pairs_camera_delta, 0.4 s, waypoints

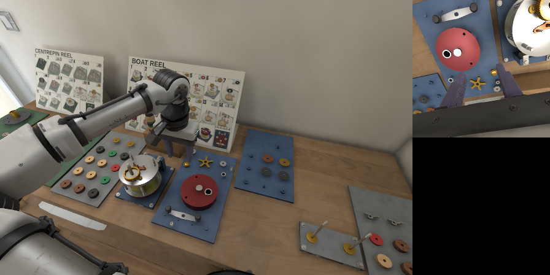R -78 52 586, 0 73 68, -95 -21 22, 50. Base. Head 18 43. Camera 602, 0 -73 -68

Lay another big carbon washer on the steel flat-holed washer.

position x=+138 y=+5 z=+39 rotation rx=+0.0 ry=+0.2 rz=-0.1 | base forward=+0 left=+0 turn_left=+0.0 | head pan=-0.1 tilt=+0.0
